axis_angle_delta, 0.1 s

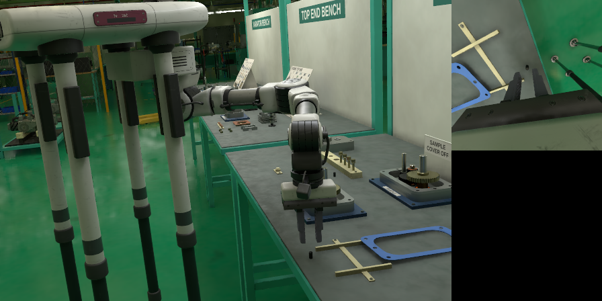R 194 -597 872, 0 0 -100, -81 58 0, 24. Base. Camera -461 -1304 1309, 53 82 -23, 83 -56 -9

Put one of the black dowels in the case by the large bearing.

position: -0.1 0.0 -0.4; rotation: -0.48 0.23 -0.84 0.1
base: 0.0 0.0 0.0
